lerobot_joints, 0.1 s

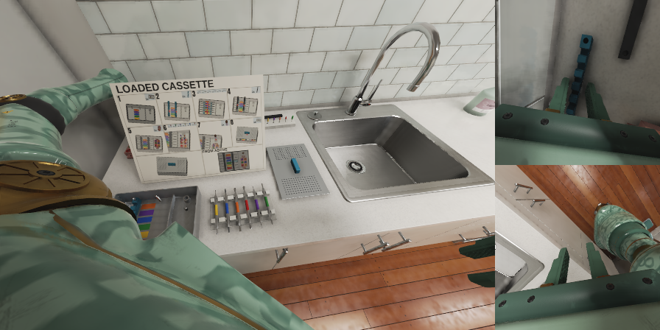R joints 99 58 -79 130 -123 123 110, 363 -230 169, 0 0 -100, -99 -17 0, 30. L joints 47 81 -50 52 122 -72 112, 418 724 22, 35 1 -94, -74 -61 -29, 28. Torso joints 342. Base. Head 34 50. Camera 129 43 464, 53 36 -77, 55 -83 0
{"right_j1.pos": 99.4, "right_j2.pos": 58.2, "right_j3.pos": -79.0, "right_j4.pos": 129.9, "right_j5.pos": -123.4, "right_j6.pos": 123.3, "right_j7.pos": 110.1, "right_grip.pos": 27, "left_j1.pos": 47.0, "left_j2.pos": 81.5, "left_j3.pos": -49.6, "left_j4.pos": 52.1, "left_j5.pos": 121.9, "left_j6.pos": -72.4, "left_j7.pos": 111.7, "left_grip.pos": 25, "t1.pos": 342.3, "forward.pos": 0.0, "left.pos": 0.0, "turn_left.pos": 0.0, "pan.pos": 33.6, "tilt.pos": 50.1}

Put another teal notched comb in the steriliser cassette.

{"right_j1.pos": 99.4, "right_j2.pos": 58.1, "right_j3.pos": -79.0, "right_j4.pos": 129.8, "right_j5.pos": -123.4, "right_j6.pos": 123.3, "right_j7.pos": 110.2, "right_grip.pos": 27, "left_j1.pos": 47.2, "left_j2.pos": 80.9, "left_j3.pos": -49.5, "left_j4.pos": 51.3, "left_j5.pos": 121.6, "left_j6.pos": -72.3, "left_j7.pos": 111.3, "left_grip.pos": 25, "t1.pos": 342.3, "forward.pos": 0.0, "left.pos": 0.2, "turn_left.pos": 0.0, "pan.pos": 33.6, "tilt.pos": 50.1}
